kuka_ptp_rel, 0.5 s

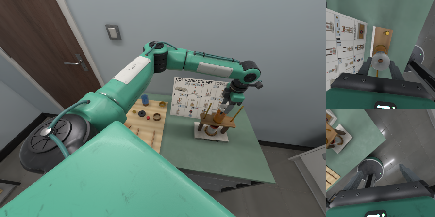R joints 109 64 -95 118 -77 97 -125, 487 -313 1148, 0 0 -100, 0 -100 0, 110. L joints 93 18 -97 82 94 -85 3, 640 34 1021, -1 0 -100, -87 -50 1, 54. Torso joints 687. Base. Head 38 49. Camera 117 47 1474, 51 41 -76, 62 -78 0

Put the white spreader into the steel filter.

L: PTP_REL {A1 -0.45, A2 -0.03, A3 -1.27, A4 0.08, A5 -0.24, A6 1.47, A7 0.07}
L: GRIP(48.8)
